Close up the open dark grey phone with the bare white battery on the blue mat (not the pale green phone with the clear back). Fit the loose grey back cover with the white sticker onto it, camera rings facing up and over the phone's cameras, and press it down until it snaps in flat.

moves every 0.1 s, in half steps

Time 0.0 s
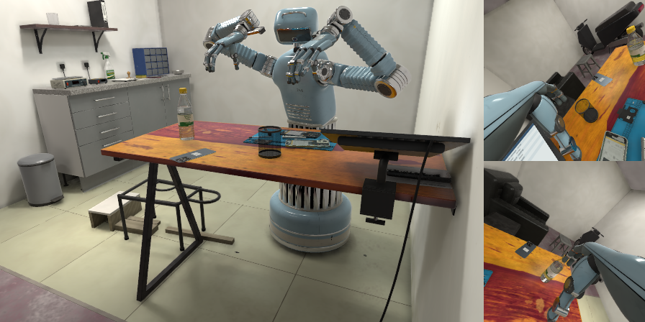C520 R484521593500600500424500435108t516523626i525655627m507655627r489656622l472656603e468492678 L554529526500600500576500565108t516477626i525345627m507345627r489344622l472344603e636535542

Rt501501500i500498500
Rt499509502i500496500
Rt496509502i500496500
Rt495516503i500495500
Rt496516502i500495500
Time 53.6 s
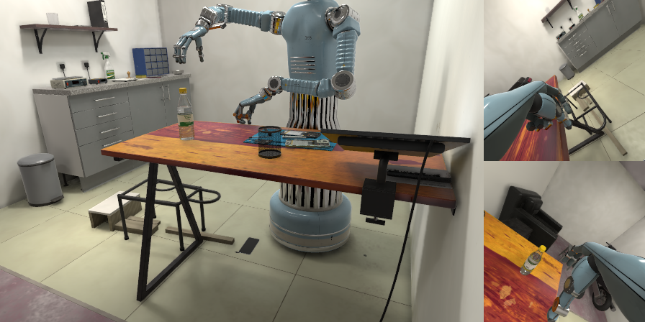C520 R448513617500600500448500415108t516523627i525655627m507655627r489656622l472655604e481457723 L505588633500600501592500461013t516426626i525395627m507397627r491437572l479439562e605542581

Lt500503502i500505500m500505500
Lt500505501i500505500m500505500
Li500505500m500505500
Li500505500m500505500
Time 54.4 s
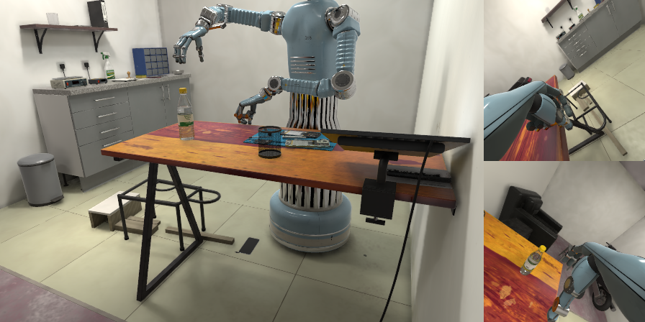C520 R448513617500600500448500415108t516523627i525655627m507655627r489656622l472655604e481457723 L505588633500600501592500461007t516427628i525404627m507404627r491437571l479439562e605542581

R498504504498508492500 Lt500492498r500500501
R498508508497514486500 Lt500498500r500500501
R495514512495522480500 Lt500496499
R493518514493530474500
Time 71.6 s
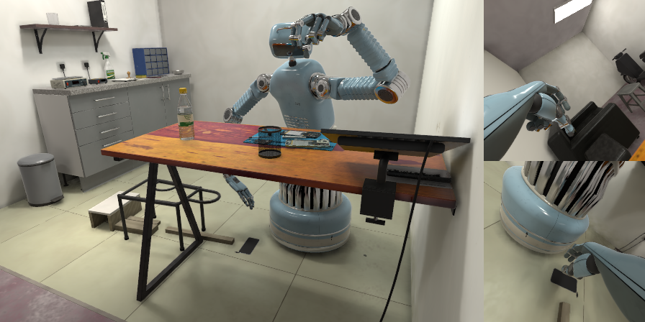C520 R494718679480597514580524445049t522607611i526671621m506674625r486684611l465668589e487598717 L546505497465587464561550562040t516439627i526383627m507382627r491437572l480439562e636541541

R502524502e492520498 Le490510494
R502528502e490526500 Le488510493
R502534502e490532500 Le484512491
R500536500e488534499 Le482512491
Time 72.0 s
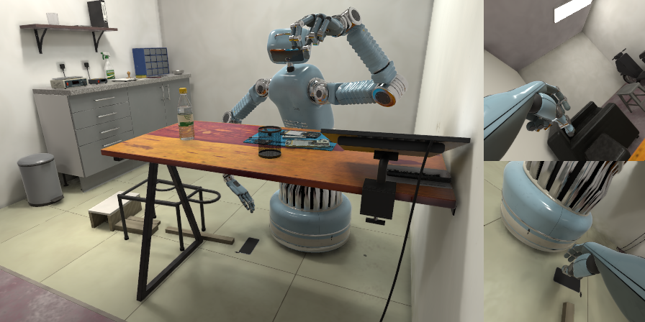C520 R494724680480597515580524445049t522607611i526671621m506674625r486684611l465668589e485604717 L546505497465587465561550562040t516439627i526383627m507382627r491437572l480439562e633543539

R500538500e488536497 Le482512491
R500538500e488536497 Le482512493
R500536500e488536497 Le482514493
R498534498e488534499 L500500500e482512493
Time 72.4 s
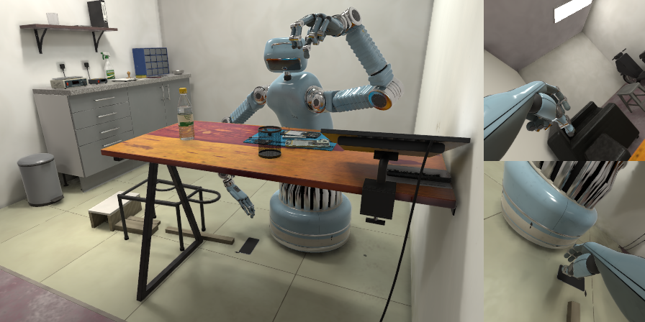C520 R495733680480597514580524445049t522607611i526671621m506674625r486684611l465668589e482612716 L546505497465587465561550562040t516439627i526383627m507382627r491437572l480439562e629546537

R498530500e490530498 Le484512495
R498526498e492524498 Le486510495
R498518498e494518498 L500500502e490508498
R498512498e496512498 Le494506498
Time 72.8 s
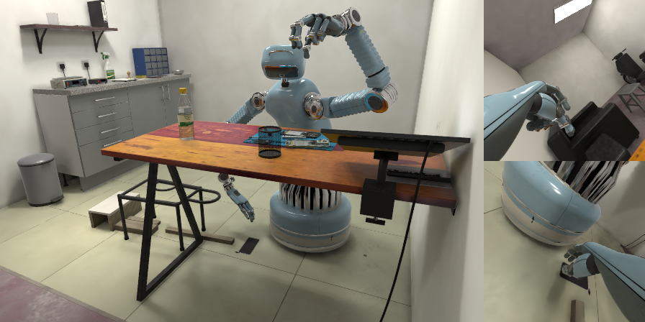C520 R494739679480597514580524445049t522607611i526671621m506674625r486684611l465668589e480617716 L546505497465587465561550562040t516439627i526383627m507382627r491437572l480439562e626548536

Re498504498
hold
hold
hold
hold
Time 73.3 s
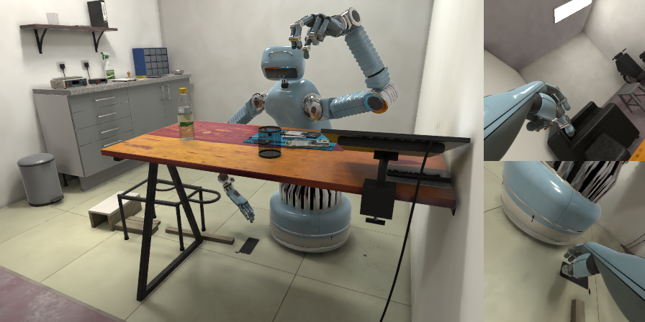C520 R494739679480597514580524445049t522607611i526671621m506674625r486684611l465668589e480617716 L546505497465587464561550562040t516439627i526383627m507382627r491437572l480439562e626548536

R500504500500506502500
R500510498502514502500
R500516496502524502500
R498524496504530504500
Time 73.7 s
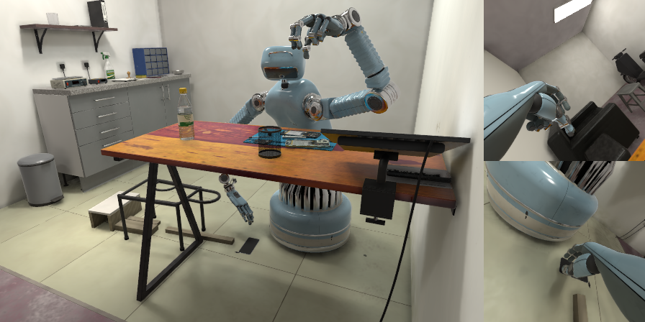C520 R494742679481596518571526435049t522607611i526671621m506674625r486684611l465668589e482619716 L546505497465587464561550562040t516439627i526383627m507382627r491437572l480439562e626548536

R500530494504532504500
R498536494504534506500
R500540496504534504500
R500544496504532504500
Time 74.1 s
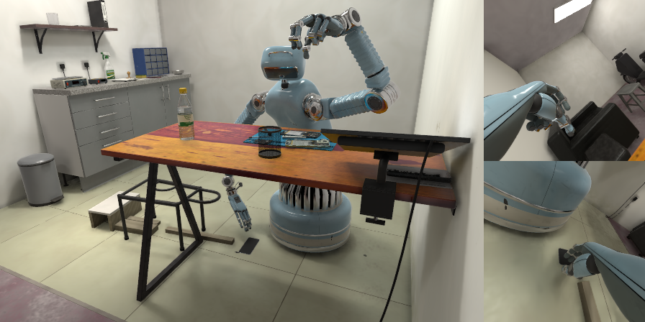C520 R493750678484595526551531420049t522607611i526671621m506674625r486684611l465668589e489625716 L546505497465587464561550562040t516439627i526383627m507382627r491437572l480439562e626548536

R500542496504528504500
R500538496504522502500
R500530498504516502500
R500522498502512502500
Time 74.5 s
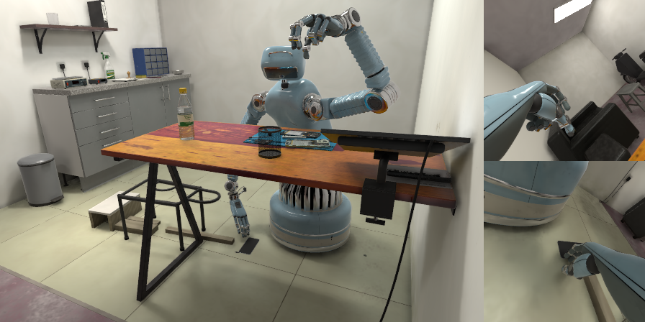C520 R493757677487594531539534414049t522607611i526671621m506674625r486684611l465668589e496631712 L546505497465587464561550562040t516439627i526383627m507382627r491437572l480439562e626548536

hold
R500502500
hold
hold
R502506500
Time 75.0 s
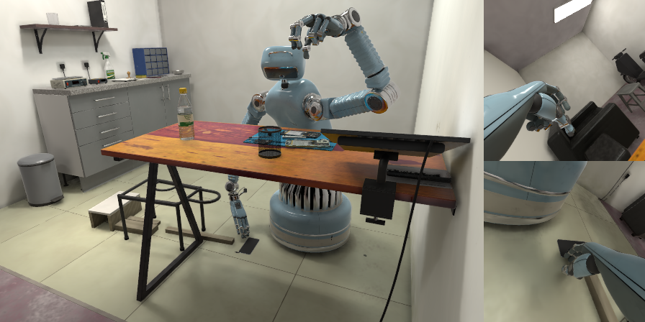C520 R493758677487594531536534413049t522607611i526671621m506674625r486684611l465668589e497633711 L546505497465587464561550562040t516439627i526383627m507382627r491437572l480439562e626548536

R502510500500502500500
R502512498
R500510500
hold
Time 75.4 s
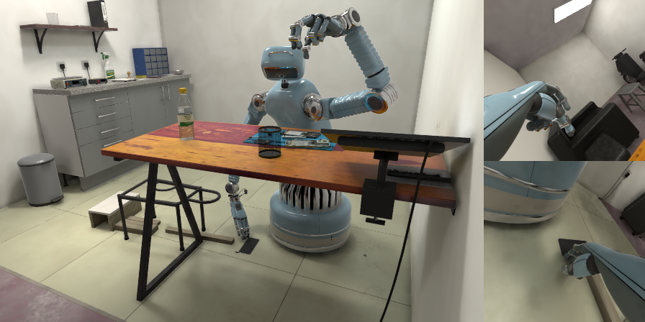C520 R494761677487594531536534413049t522607611i526671621m507674625r486684611l465668589e499635709 L546505497465587464561550562040t516439627i526383627m507382627r491437572l480439562e626548536

Rm499501500
Rm499501499
Rm498501499
R502502500
R506502498m498502499
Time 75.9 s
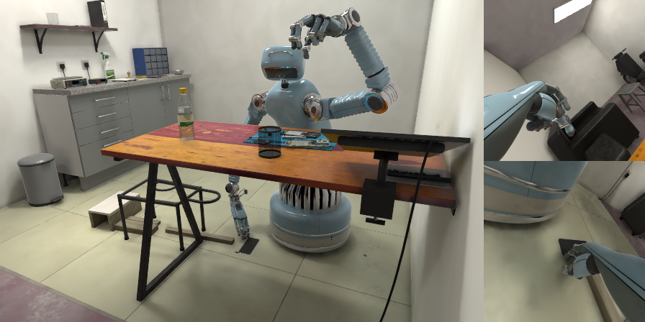C520 R494761677487594531536533413049t522607611i526671621m505674624r486684611l465668589e499635709 L546505497465587464561550562040t516439627i526383627m507382627r491437572l480439562e626548536

R514500499
R522500497m500503500
R526500497m502501501
R532502496m504499501
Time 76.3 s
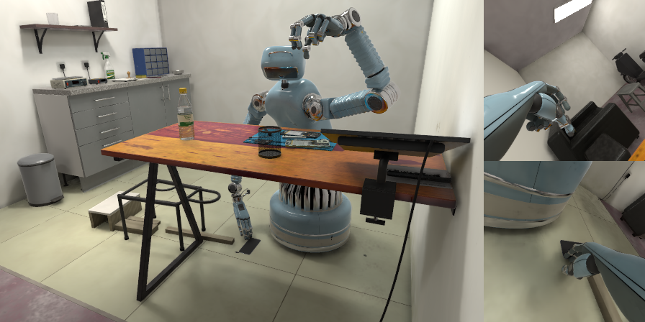C520 R498761676487594531535534413050t522607611i526671621m504675625r486684611l465668589e500634710 L546505497465587464561550562040t516439627i526383627m507382627r491437572l480439562e626548536

R534502494m505498501
R536502492m506497501 L500500500
R534502492502498500500m505498500
R533502488
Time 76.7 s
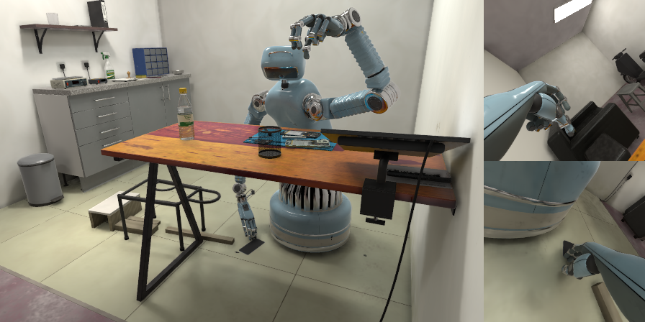C520 R505761674487594531535534413047t522607611i526671621m509671625r486684611l465668589e502634712 L546505497465587464561550562040t516439627i526383627m507382627r491437572l480439562e626548536

R533502486m500502499
R531502485m497506498
R527502487m494506498
R519502489m493507497
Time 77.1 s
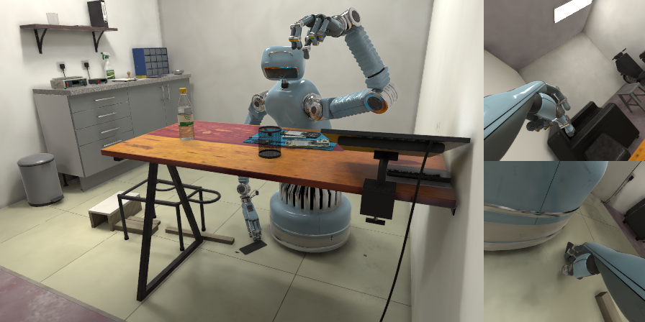C520 R511761672487594531535534413049t522607611i526671621m505674624r486684611l465668589e503635712 L546505497465587464561550562040t516439627i526383627m507382627r491437572l480439562e626548536

R510500490m495506497
R504496496m498506498
R500490500m503500501
R500486500496496498500m504496502
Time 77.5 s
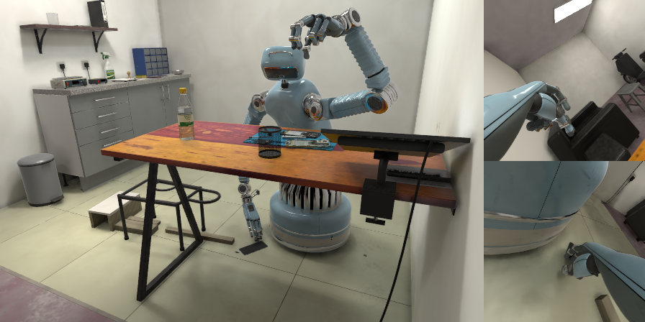C520 R512759671487594531536534413051t522607611i526671621m503678623r486684611l465668589e502634712 L546505497465587464561550562040t516439627i526383627m507382627r491437572l480439562e626548536

R504486494490492496500m504495502
R513490481484488493500
R522494465482486491500
R528500457486488493500
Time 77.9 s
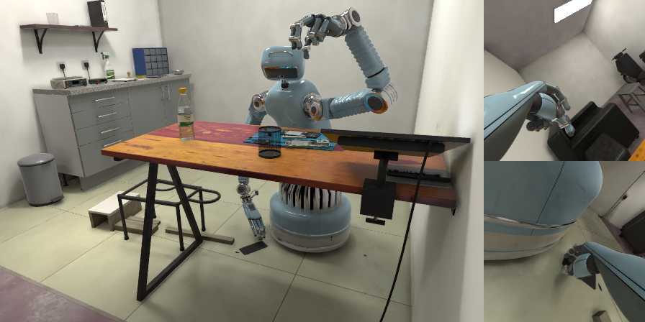C520 R515758666489597521544523413049t522607611i526671621m506675624r486684611l465668589e505635712 L546505497465587464561550562040t516439627i526383627m507382627r491437572l480439562e626548536

R528504455488492495500
R524506465492494496500
R515504475494496496500
R509502486
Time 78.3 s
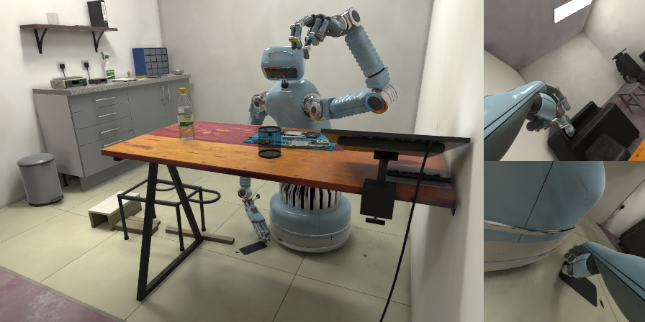C520 R520759657492599513549515414049t522607611i526671621m506674624r486684611l465668589e507639707 L546505497465587464561550562040t516439627i526383627m507382627r491437572l480439562e626548536

hold
hold
R500500500
Rt497489507i501505496
Rt497487509
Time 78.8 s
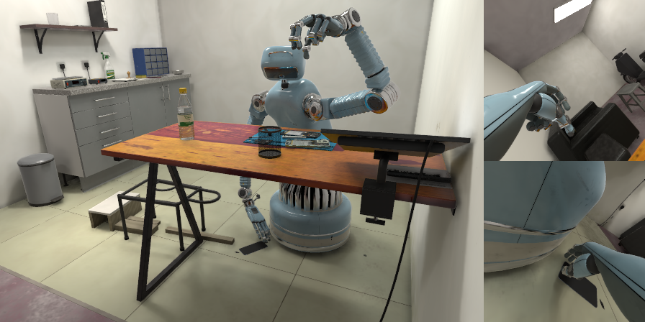C520 R521759657492599513549515414055t521602615i526673619m506674624r486684611l465668589e507639707 L546505497465587464561550562040t516439627i526383627m507382627r491437572l480439562e626548536

Rt497487508
Rt498489506
Rt498492504
hold
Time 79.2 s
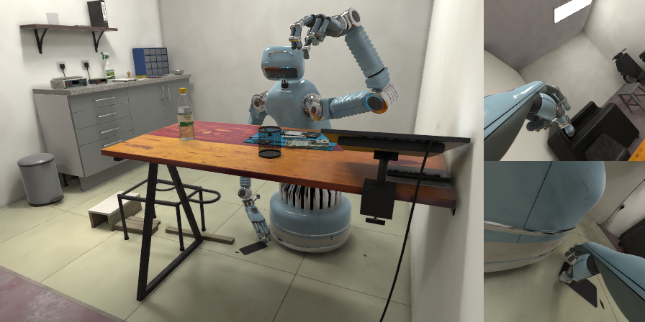C520 R521759657492599513549515414069t518590622i527676617m506674624r486684611l465668589e507639707 L546505497465587464561550562040t516439627i526383627m507382627r491437572l480439562e626548536

Rt499497501
hold
Rl500499501
hold
hold
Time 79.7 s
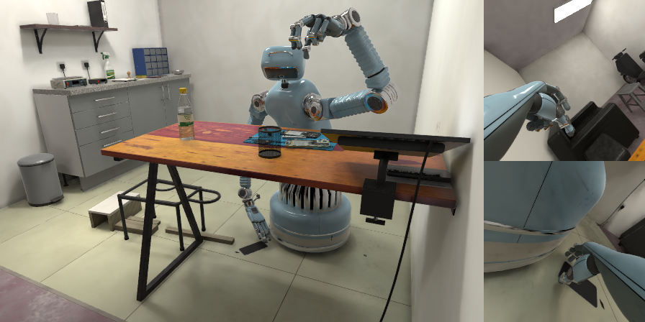C520 R521759657492599513549516414072t517587623i527676617m506674624r486684611l465667591e507639707 L546505497465587464561550562040t516439627i526383627m507382627r491437572l480439562e626548536

R496502496500496500500
R492506490500494500500t500501500
R489510483498492500500t500501500
R485512479498490498500t500498501
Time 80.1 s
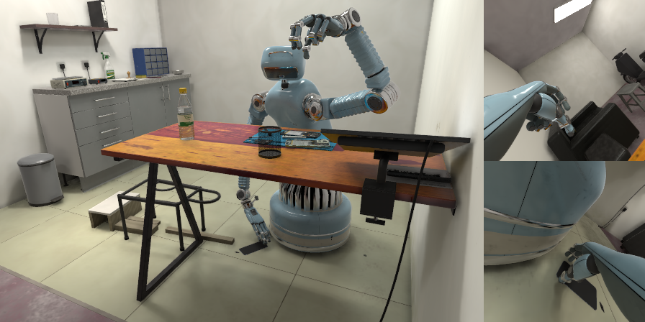C520 R519760655492599512554515417072t517587624i527676617m506674624r486684611l465667591e507640703 L546505497465587464561550562040t516439627i526383627m507382627r491437572l480439562e626548536

R483512479498490498500t500499500
R485512479498490498500
R487512483498492498500
R491508486498494500500t500499500
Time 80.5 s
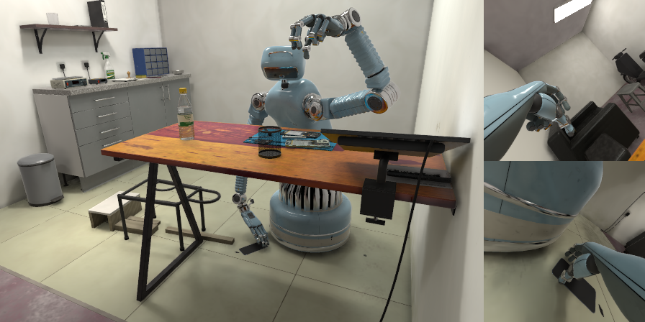C520 R516763651493599510559512421073t517586624i527676617m506674624r486684611l465667591e505643693 L546505497465587464561550562040t516439627i526383627m507382627r491437572l480439562e626548536

Rt500498501
hold
Rt500498501
R500500500t500501500
R500502500
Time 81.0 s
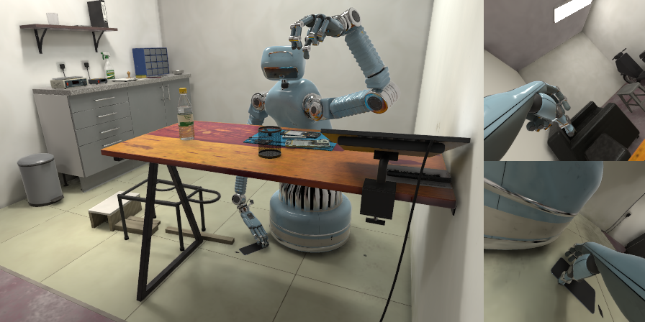C520 R515763650492599510560513421075t517584625i527676617m506674624r486684611l465667591e505643691 L546505497465587464561550562040t516439627i526383627m507382627r491437572l480439562e626548536

R500504500
R500506500t500502499
R500506498
R498506500t500501500
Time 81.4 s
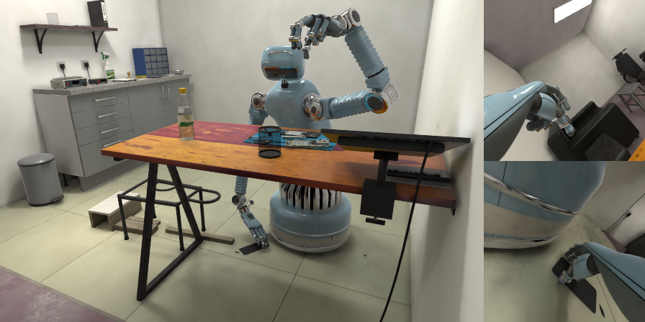C520 R515764650492599510560512421073t517586624i527676617m506674624r486684611l465667591e506644688 L546505497465587464561550562040t516439627i526383627m507382627r491437572l480439562e626548536

Rt500499500
R500502500
R500502500t500499500
R500502500t500501500
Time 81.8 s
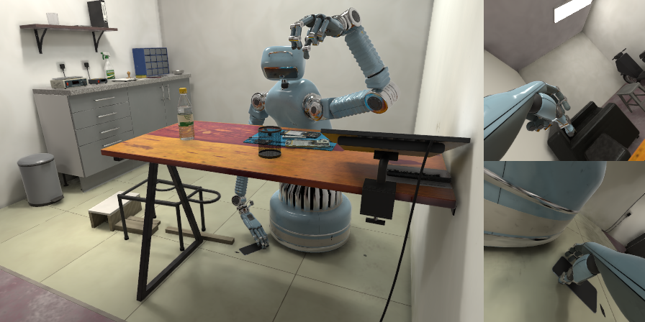C520 R515765650492599510560512421073t517586624i527676617m506674624r486684611l465667591e507645686 L546505497465587464561550562040t516439627i526383627m507382627r491437572l480439562e626548536

R500502500t501503499
R500502500t500501500
hold
R500504500t500498501m500499501
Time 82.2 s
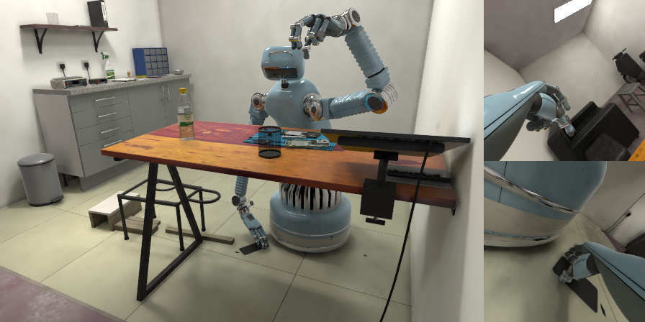C520 R515765650492599509560512421072t517587624i527676617m506674624r486684611l465667591e507645685 L546505497465587464561550562040t516439627i526383627m507382627r491437572l480439562e626548536

R500504500502500500500t500499500
hold
Rm500499502
Rt500499501
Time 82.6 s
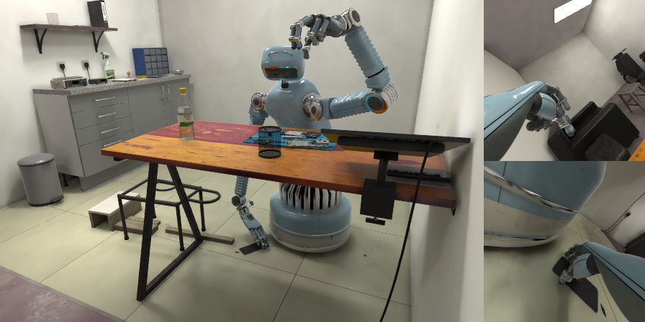C520 R515765650493599509560512421073t517586624i527676617m506674625r486684611l465667591e507645684 L546505497465587464561550562040t516439627i526383627m507382627r491437572l480439562e626548536

R500502500m500500502
R500498500
R500494502t500501499m500501499
R498494504t500501499
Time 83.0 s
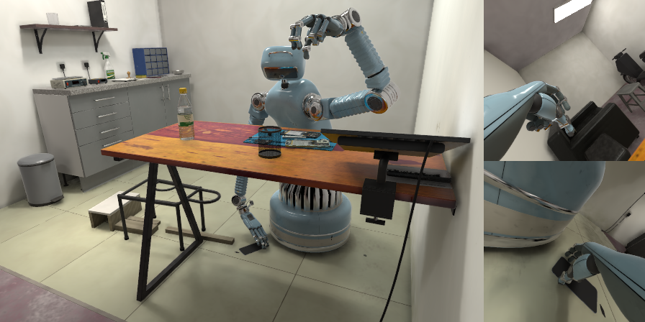C520 R515765650493599510560512421074t517585625i527676617m506674626r486684611l465667591e506644687 L546506497465587464561550562040t516439627i526383627m507382627r491437572l480439562e626548536

R498496508t500501500
R498500504t499498501
R498502502t500498501
R500504498t500501500
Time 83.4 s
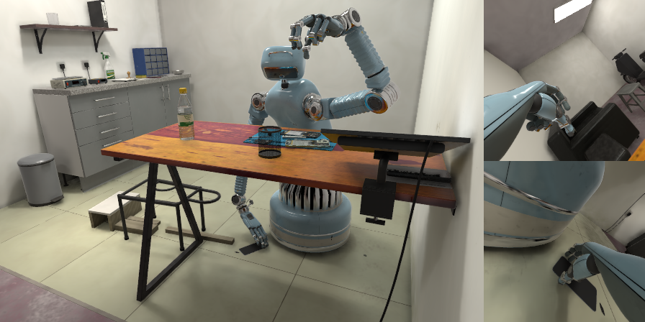C520 R515764651492599510560513421075t517584625i527676617m506675625r486684611l465667591e506644688 L546505497465587464561550562040t516439627i526383627m507382627r491437572l480439562e626548536

hold
R500504500
Rm500499500
R500502500m500498500
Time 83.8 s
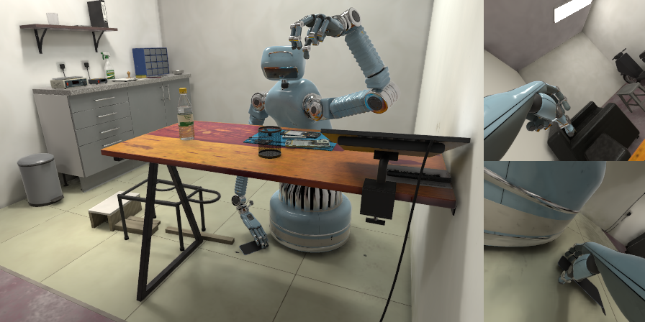C520 R515765651492599510560513421073t517586624i527676617m506675624r486684611l465667591e507645686 L546505497465587464561550562040t516439627i526383627m507382627r491437572l480439562e626548536

R500502500
Rt500499500m500497501
R500502502
Rm500498502
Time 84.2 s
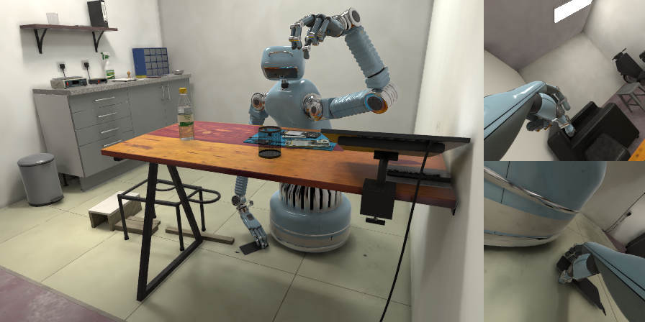C520 R515765651492599510560512421073t517586624i527676617m506674624r486684611l465667591e507645685 L546505497465587464561550562040t516439627i526383627m507382627r491437572l480439562e626548536

Rt500499501m500498503
R498502500t500498501
Rt500499500m500498503
R500504500t500501499m500498502
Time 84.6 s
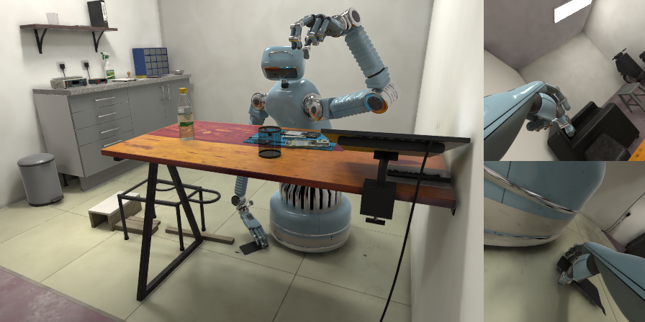C520 R515765651493599509560512421074t517584625i527676617m506674625r486684611l465667591e507645685 L546505497465587464561550562040t516439627i526383627m507382627r491437572l480439562e626548536

Rt500501500
Rt500499501m500498500
Rt500499501m500499499
Rt500501499m500500498
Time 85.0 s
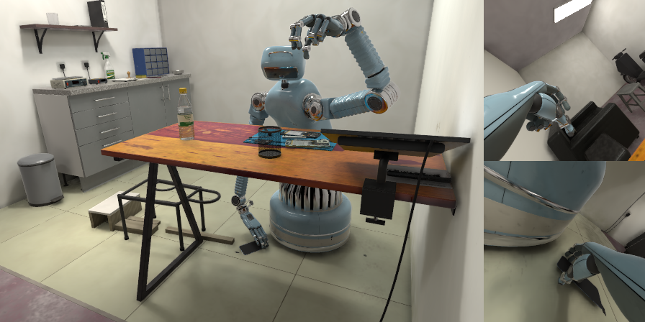C520 R515765651493599509560512421074t517584625i527676617m506674625r486684611l465667591e507645684 L546505497465587464561550562040t516439627i526383627m507382627r491437572l480439562e626548536

R500504500m500500498
R500504498500500500500m500500499
Rt500501500m500499501
R502502498t501504499m500499503
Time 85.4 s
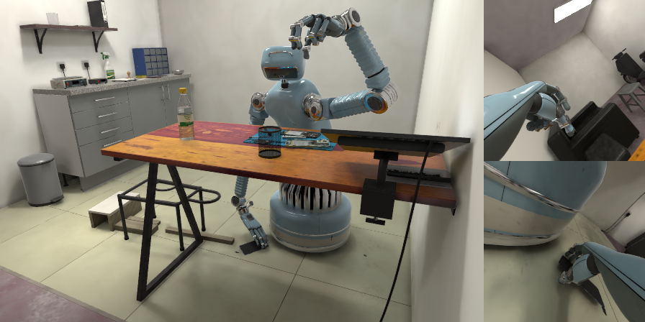C520 R515766651493599509560511421073t517586624i527676617m506674623r486684611l465667591e508645681 L546505497465587464561550562040t516439627i526383627m507382627r491437572l480439562e626548536

Rt500502499m500497504
Rt500499500m500497504
hold
Rt500498501m500499502
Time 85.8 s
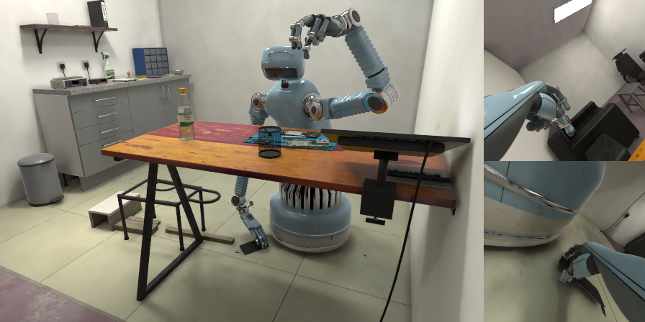C520 R515765650493599508560510421071t517587623i527676617m506673626r486684611l465667591e508645682 L546505497465587464561550562040t516439627i526383627m507382627r491437572l480439562e626548536

Rt500498501m500501501
Rt501506498m500502499
Rt501509496m500503497
Rt502509496m500504496
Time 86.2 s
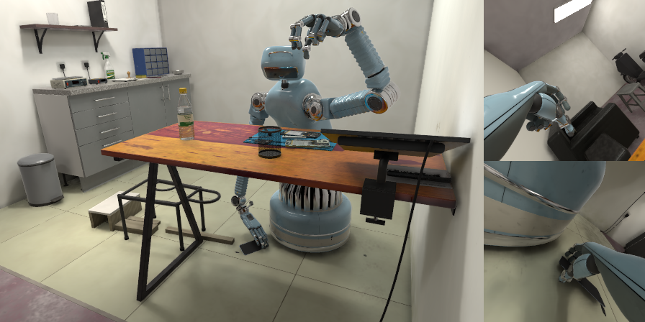C520 R515766651493599508560511421068t518590622i527676617m506674625r486684611l465667591e508645682 L546505497465587464561550562040t516439627i526383627m507382627r491437572l480439562e626548536

Rt501506497m500504496
Rt500501500m500502498
Rm500498501
Rm500497503
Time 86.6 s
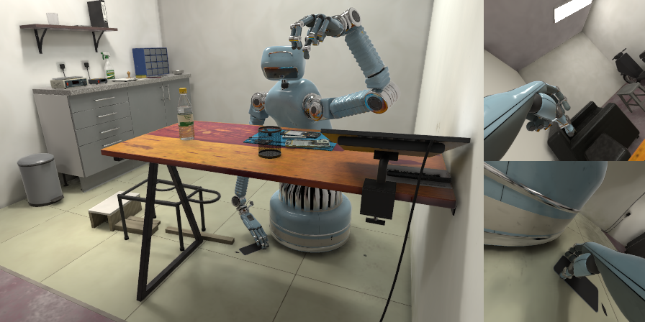C520 R515766650493599509560512421065t519595620i527676617m506677622r486684611l465668590e508646681 L546505497465587464561550562040t516439627i526383627m507382627r491437572l480439562e626548536

Rt500501499m500495504
Rt501504497m500495504
Rt501505496m500494504
Rt502507495m500494504
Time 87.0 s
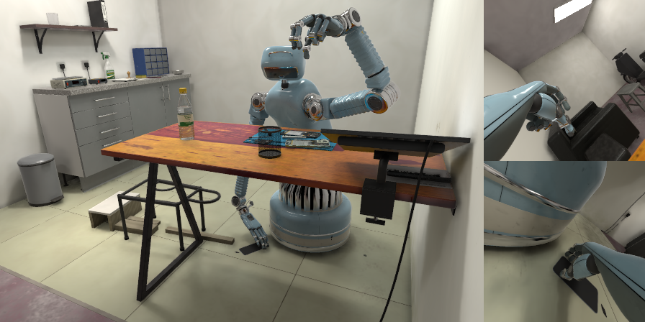C520 R515766650493599509560511421061t520598618i527676617m506676624r486684611l465667591e508645681 L546505497465587464561550562040t516439627i526383627m507382627r491437572l480439562e626548536

Rt502506496m500493504
Rt499493504i500504497m500493504
Ri500504498m500492504
Rm500492503
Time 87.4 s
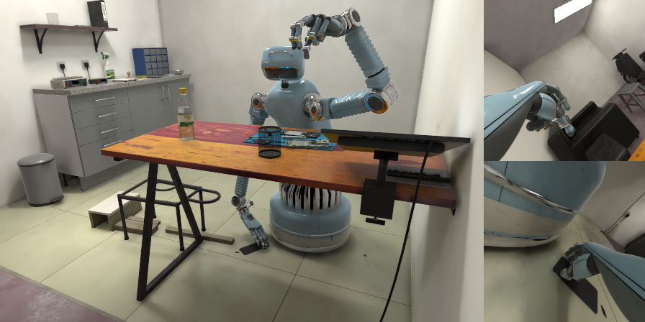C520 R516766650493599508560511421061t520599617i527678615m506674625r486684611l465667591e508645681 L546505497465587464561550562040t516439627i526383627m507382627r491437572l480439562e626548536

Rt499496502m500493502
Rm500495501
Rm500498501
Rt500500501m500501501
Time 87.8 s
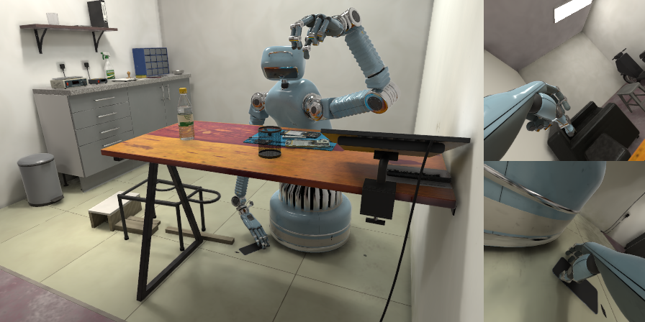C520 R515766650493599508560511421067t519593621i527680615m506672625r486684611l465667591e508645681 L546505497465587464561550562040t516439627i526383627m507382627r491437572l480439562e626548536

Rm500502501
Rm499503500
Rm499503500
Rm499503499
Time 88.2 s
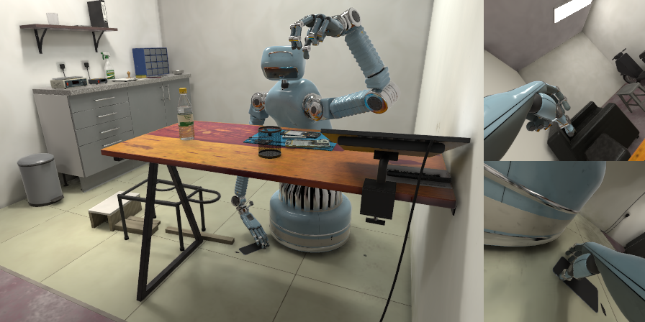C520 R515766651493599508560511421068t519593621i527680615m506674625r486684611l465667591e508645682 L546505497465587464561550562040t516439627i526383627m507382627r491437572l480439562e626548536

Rt500499500m500503498
Rm500502498
R500502498m500500498
R498496500m501497500
